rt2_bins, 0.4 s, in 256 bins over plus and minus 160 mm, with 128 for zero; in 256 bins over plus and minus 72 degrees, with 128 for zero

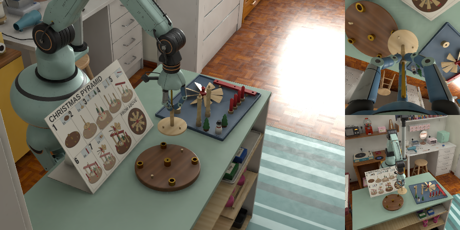R 491 -29 181, 0 0 -100, 7 100 0, 8, tips 0 -10 146, 11 7 146, -11 7 146. Base. Camera 1080 -1228 1114, -36 73 -59, 90 44 0

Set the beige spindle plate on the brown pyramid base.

0 154 58 130 128 128 125 255 128 128 128 128 128 128 128 128 128 128 128 128
